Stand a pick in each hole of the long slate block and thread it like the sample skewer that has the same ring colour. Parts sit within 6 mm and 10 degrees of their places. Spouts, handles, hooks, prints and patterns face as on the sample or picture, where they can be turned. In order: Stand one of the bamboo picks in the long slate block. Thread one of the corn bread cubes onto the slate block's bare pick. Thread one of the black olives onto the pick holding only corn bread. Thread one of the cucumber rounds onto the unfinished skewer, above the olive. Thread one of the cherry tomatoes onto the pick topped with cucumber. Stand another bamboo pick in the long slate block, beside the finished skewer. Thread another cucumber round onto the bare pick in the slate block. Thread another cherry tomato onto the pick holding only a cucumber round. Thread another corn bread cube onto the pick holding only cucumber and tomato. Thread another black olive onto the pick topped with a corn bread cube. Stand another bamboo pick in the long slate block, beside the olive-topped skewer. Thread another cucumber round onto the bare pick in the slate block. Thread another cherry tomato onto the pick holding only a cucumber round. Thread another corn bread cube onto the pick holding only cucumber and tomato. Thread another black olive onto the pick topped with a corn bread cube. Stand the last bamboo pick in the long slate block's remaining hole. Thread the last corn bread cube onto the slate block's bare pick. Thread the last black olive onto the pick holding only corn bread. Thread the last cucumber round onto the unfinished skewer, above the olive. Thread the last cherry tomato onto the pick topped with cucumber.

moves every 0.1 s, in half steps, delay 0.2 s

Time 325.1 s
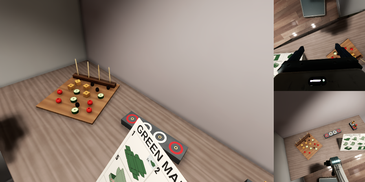C538 R408569319500600500451500587110e345478266

hold
B505500505
B516500517
B531501533
B544502548
R502502505 B553503556
B557503558
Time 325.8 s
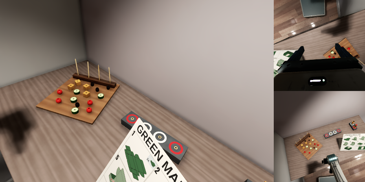C538 R411569333500600500443500582110e353478275

B555503555
B547502548
B536501537
B521501521
R500498496
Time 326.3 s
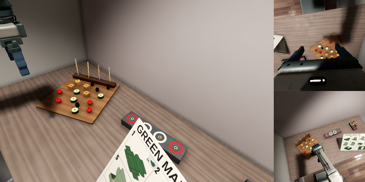C538 R415569365500600499429501570110e369478296

hold
hold
hold
hold
hold
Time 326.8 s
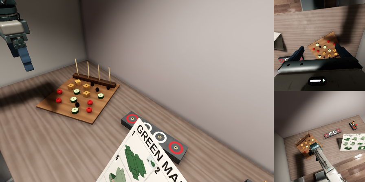C538 R415569367500600500428500569110e370478298

R500504513498486504500
R503510529495470504500
R506514539493464505500
R504514540493464505500
R504514545494464503500
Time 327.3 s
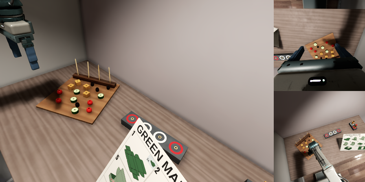C538 R416571372498600496417500555110e373480304

R505514550494462503500
R505514555492462503500
R505514555492464503500
R505514555493464501500
R505514555493464501500
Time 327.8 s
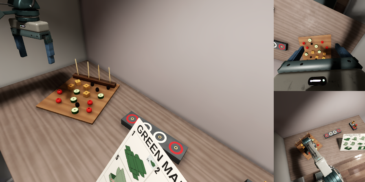C538 R417575387497599487402500520110e379486319

R506514553491464500500
R506516553491464500460
R505516555491462500460
R507514556492462498460
R505514555493464496500
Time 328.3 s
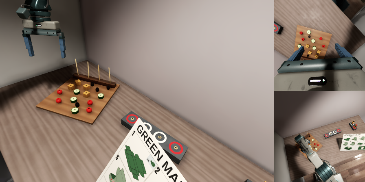C538 R419579400502598479401500489110e384496335

R506516553493464496500
R506516553492464498467
R507518556493464496500
R508518554494464495500
R506518553494462495500
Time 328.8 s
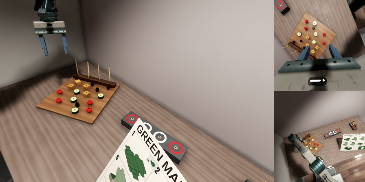C538 R421583415512596474410500456066e386508348

R504518552494462495500
R505520550494464495500
R506522548494464495500
R506524548495462493500
R504526545495462493500
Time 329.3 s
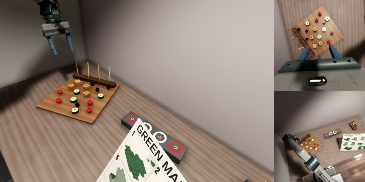C538 R422589430527593475434499425066e385521359

R504526540497464494500
R505528539497464492500
R506528535497464492500
R505528534497464492500
R505526534498462490500
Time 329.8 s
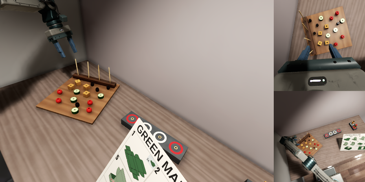C538 R424597441541590483463500407066e382530365

R505524530498462490500
R504518522499466493500
R502514513500480496500
R503512504
hold
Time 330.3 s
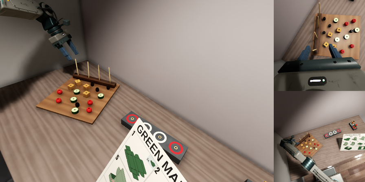C538 R425602447549587494489500401066e380530366

R501502498500500500500
hold
hold
R499510515
R499524529500500500480
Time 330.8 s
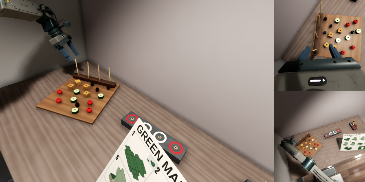C538 R425603447550587494489500401066e380530366

R499550529
R500570522
R501584512
R500588504500500500486
R500570500
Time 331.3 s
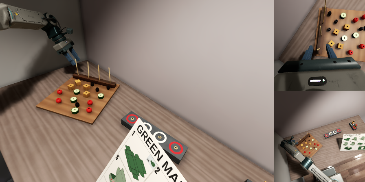C538 R425620453549587494489499401033e380546372

R501544498
R501520498
hold
hold
hold
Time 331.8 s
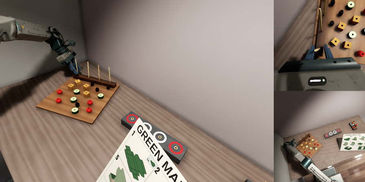C538 R425628453550587494489499401032e380551373

hold
hold
hold
R501498498
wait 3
R500500500500500500468
hold
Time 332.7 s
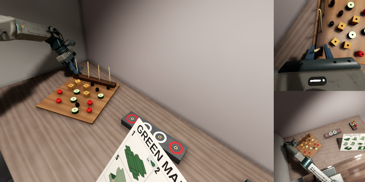C538 R425628452550587494489499401032e380551373

hold
hold
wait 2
R500492500501500503500
R503482499502500505500
R507458495
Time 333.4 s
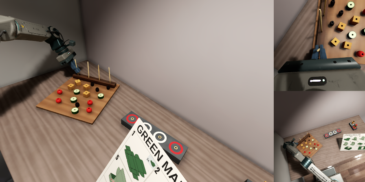C538 R425628453549587494489500401004e381550373

R515442485
R541448461500504500500
R567468436500508500500
R582482426499510502500
R583486424499510502500
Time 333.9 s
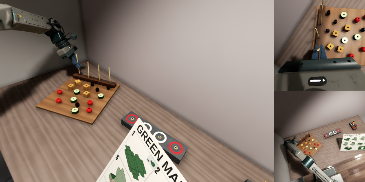C538 R433617445547588494487500401004e386536367

R581490423500508500500
R581492423500508500500
R581494423500508500500
R583496424500508500500
R581496423500508500500
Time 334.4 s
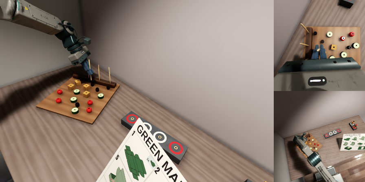C538 R455614424546588490479500402004e396524356

R581498423500510500500
R583498424500510500500
R583500424498508499500
R583498424498508499500
R581498423500508500500
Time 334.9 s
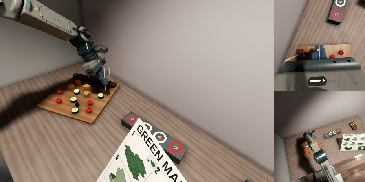C538 R477614403545588486471500404004e407519347

R580500425500508500500
R580500425500508500500
R582500426500508500500
R583500424501508498500
R581502423501508498500
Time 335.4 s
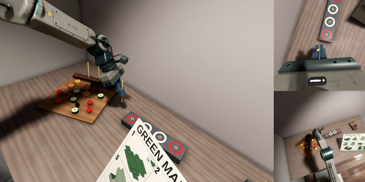C538 R499613382544588483463500407004e418519338

R580504425500508500500
R580504425500508500500
R583504424500508500500
R581504423500508500500
R580506425500510500500
